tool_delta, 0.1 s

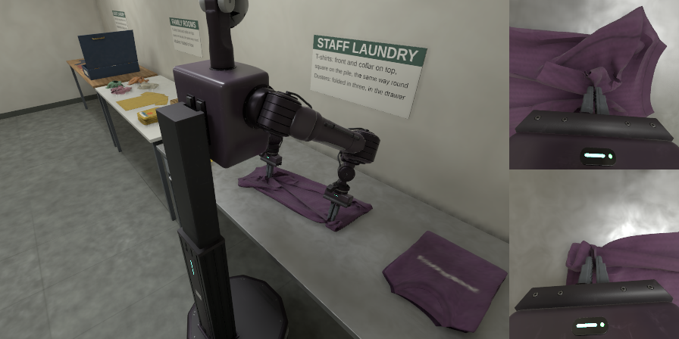R 300 857 944, -25 93 -27, -73 0 68, 6. L 45 850 1280, -13 98 -12, -69 0 72, 3. Base. Camera 1693, -2 54 84, 100 4 0

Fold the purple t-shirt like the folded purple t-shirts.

R498499500500500500501 L498500502500499500502 B500500500
